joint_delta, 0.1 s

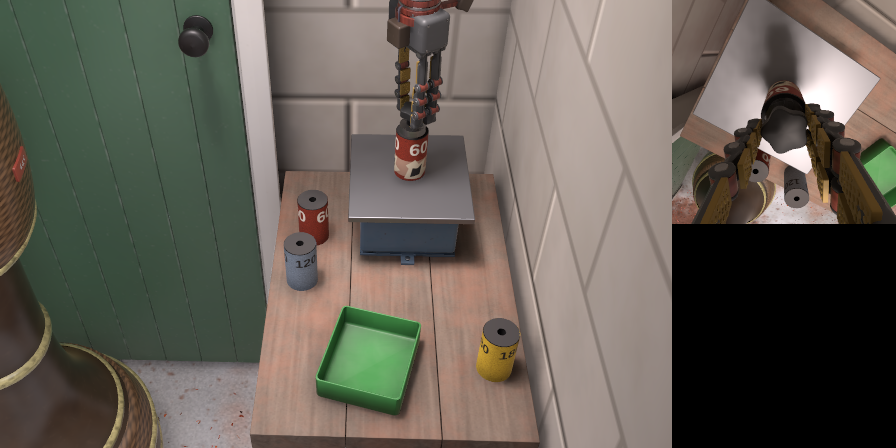R joints -2 62 14 45 0 59 156, 842 35 265, 1 0 -100, 45 -89 1, 42. Torso joints 388. Camera 641 -971 976, 5 72 -69, 100 -8 -1

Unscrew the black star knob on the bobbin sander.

R500500500500500500500486
